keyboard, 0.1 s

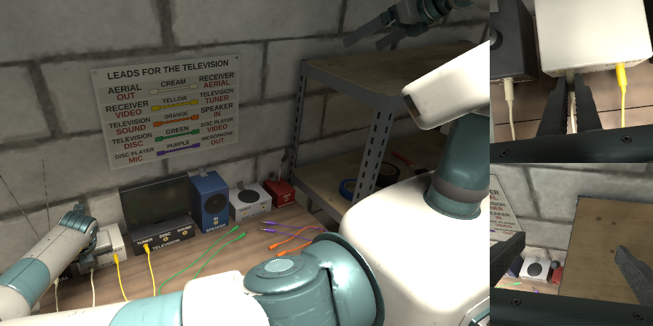R 331 196 959, -51 59 62, 83 14 54, 128. L -415 774 678, -21 90 39, 88 0 48, 11. Base. Camera 817, 2 52 85, 100 -3 0

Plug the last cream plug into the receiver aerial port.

L> z19
